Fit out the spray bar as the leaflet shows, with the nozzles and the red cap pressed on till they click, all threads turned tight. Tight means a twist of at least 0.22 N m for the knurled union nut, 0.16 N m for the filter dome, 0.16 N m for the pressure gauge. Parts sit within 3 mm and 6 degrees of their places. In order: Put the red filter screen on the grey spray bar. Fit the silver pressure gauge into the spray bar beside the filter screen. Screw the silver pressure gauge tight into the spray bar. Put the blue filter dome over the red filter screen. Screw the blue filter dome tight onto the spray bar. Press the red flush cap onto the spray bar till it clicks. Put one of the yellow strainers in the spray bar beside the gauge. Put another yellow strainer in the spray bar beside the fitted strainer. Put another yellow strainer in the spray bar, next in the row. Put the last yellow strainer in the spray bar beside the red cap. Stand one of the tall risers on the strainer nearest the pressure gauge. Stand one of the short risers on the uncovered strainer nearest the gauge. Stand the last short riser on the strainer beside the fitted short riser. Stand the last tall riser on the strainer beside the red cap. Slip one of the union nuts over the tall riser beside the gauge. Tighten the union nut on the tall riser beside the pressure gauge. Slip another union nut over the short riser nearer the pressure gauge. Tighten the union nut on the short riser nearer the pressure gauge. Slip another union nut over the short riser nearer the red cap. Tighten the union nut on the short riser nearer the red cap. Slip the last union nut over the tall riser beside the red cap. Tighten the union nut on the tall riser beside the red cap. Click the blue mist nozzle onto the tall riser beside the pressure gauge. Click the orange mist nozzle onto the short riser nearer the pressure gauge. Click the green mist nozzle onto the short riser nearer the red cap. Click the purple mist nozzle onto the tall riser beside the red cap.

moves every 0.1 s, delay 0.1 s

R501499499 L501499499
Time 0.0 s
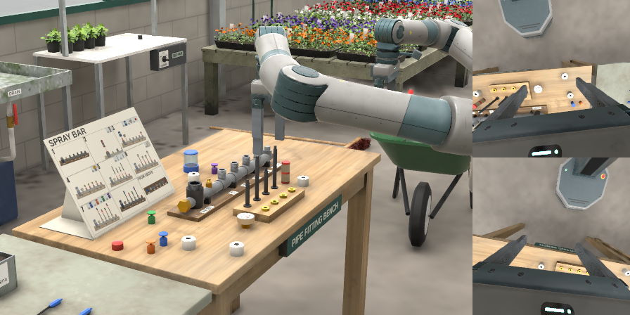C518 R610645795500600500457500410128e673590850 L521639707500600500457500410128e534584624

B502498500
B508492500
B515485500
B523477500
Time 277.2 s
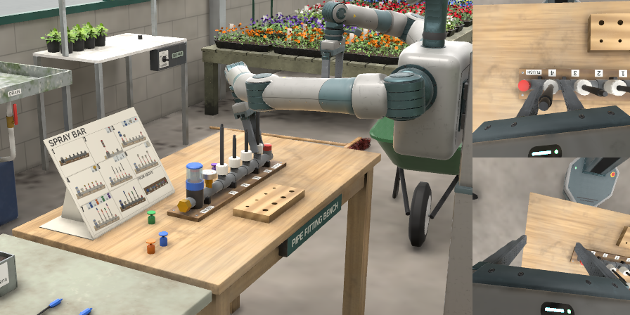C518 R583645904500600500457500410128e660596936 L517688858528596495485500401048e517621776

L501498499501437499500
L501498499501443499500
L501498499500457499460
L501499500500474499460
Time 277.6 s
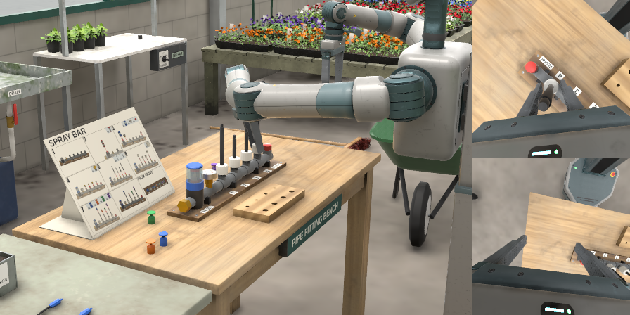C518 R583644904500600500457500410128e660596936 L517688859524596515551500414048e510624763

L501499500500488499460
L501499499500496499490
L501500499500499499490
L501500499500500499490
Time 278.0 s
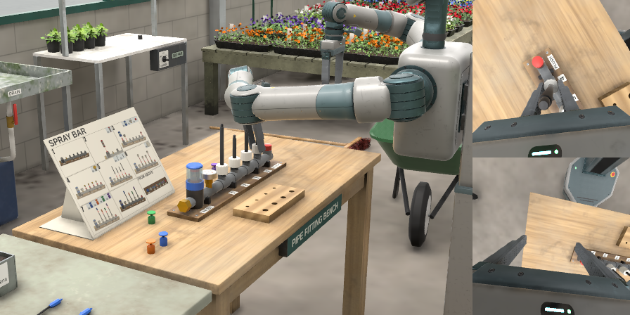C518 R583645904500600500457500410128e660596936 L517688859522596518564500423037e510624761

L501500499500508499500
L501501498500522499500
L502501498500538500500
L502501498500551500500
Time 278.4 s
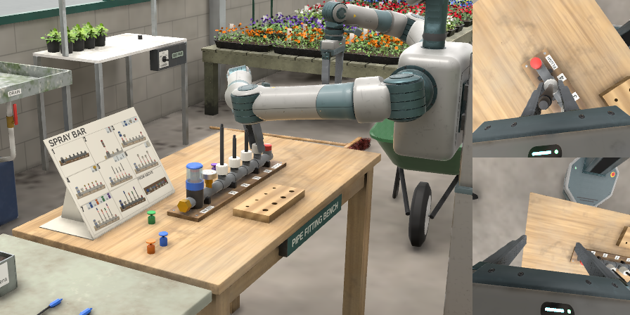C518 R583644904500600500457500410128e660596936 L517688859525596514548500412037e511624764

L502501497500559500500
L501501497500564500500
L501501497500566500500
L501501497500568500500e534489552
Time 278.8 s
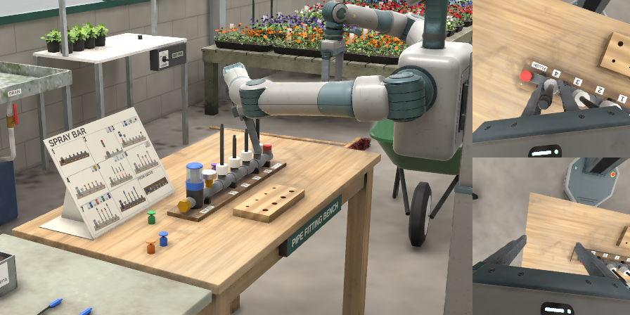C518 R583645904500600500457500410128e660596936 L517688858528596495483500402037e518622778

L501501497500570500500
L500501497500572500500
L500501497500575500500e525490530
L500501497500577500500
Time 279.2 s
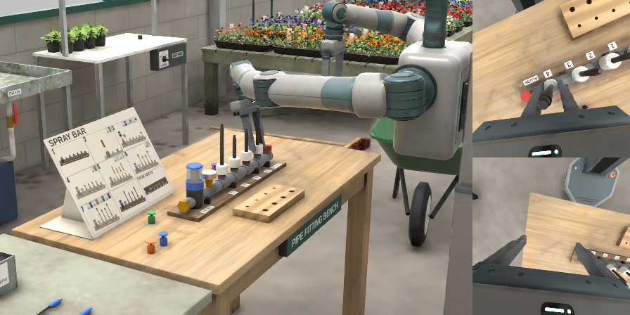C518 R583645904500600500457500410128e660595936 L517688858517596476418500443037e527618791

L499501498500578500500
L499501498500578500500e498492498
L499501498500578501500
L499501499500578501500
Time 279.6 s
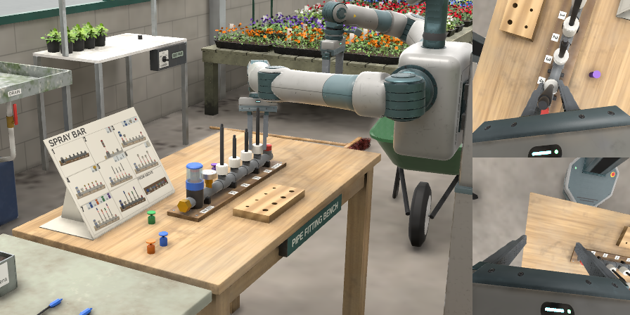C518 R583645904500600500457500410128e659596936 L516688858493596472403500526037e528615792

L499501499500578501500e480488477
L499501499500579500500
L500501500500579500500
L500502500500578500500e475489465
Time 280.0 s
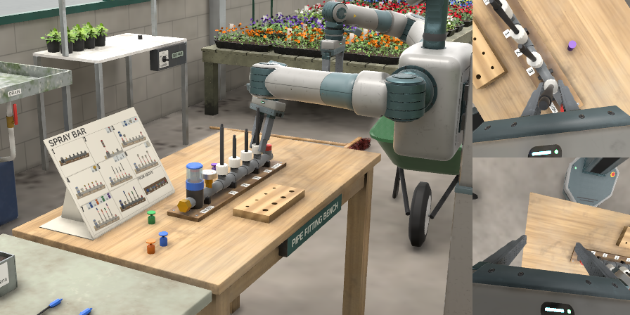C518 R583644904500600500457500410128e659596936 L516688858474596488458500591037e520611783

L500502500500578500500
L501502500500578500500
L501502500500577500500e478497458
L501502500500573500500e481494462
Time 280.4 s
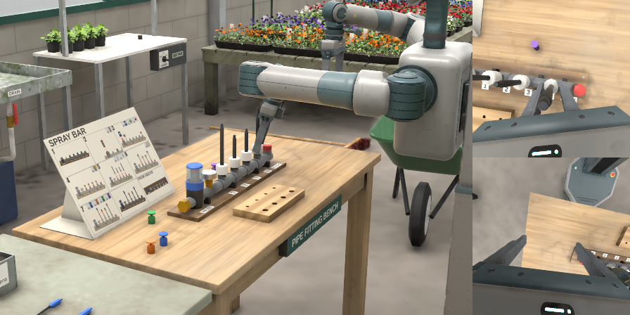C518 R583644904500600500457500410128e660596936 L516688859474596512542500591037e512608769

L502502499500568500500
L502502499500563500500
L502502499500558500500
L502502499500552500500
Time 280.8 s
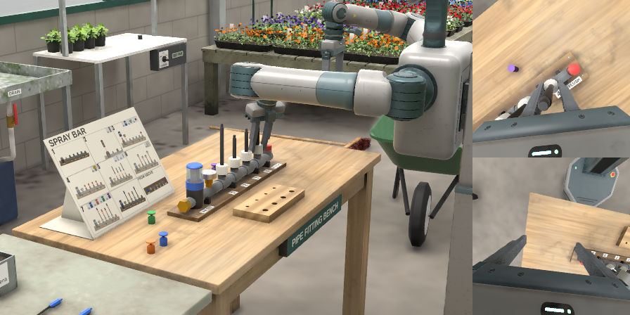C518 R583645904500600500457500410128e660595936 L516688859489596527592500540037e508608759

L501502499500537500500
hold
hold
hold
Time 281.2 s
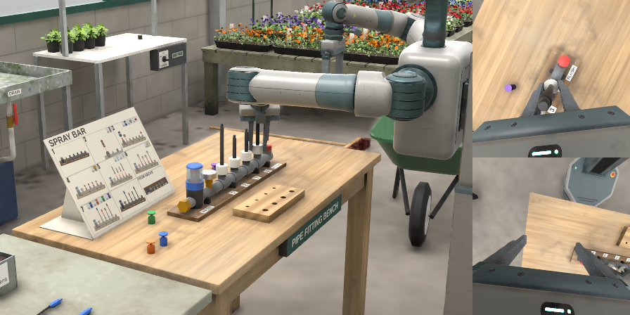C518 R583645904500600500457500410128e660595936 L517688859498596529600500509037e507609756

hold
hold
L501501499500500500511
hold
hold
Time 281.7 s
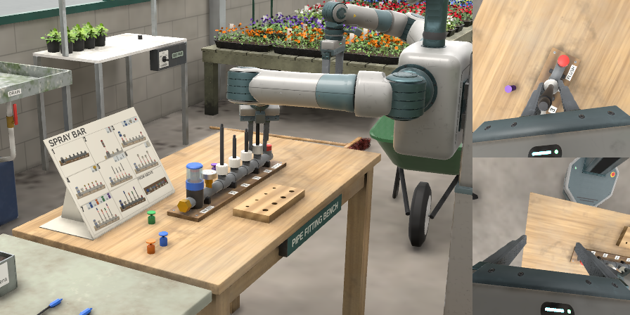C518 R583645904500600500457500410128e660595936 L517689859498596529600500508048e507610756

L500499498
L500498498501494500500e500497502
L500498498501480500500
L500498498500464500500e504498512
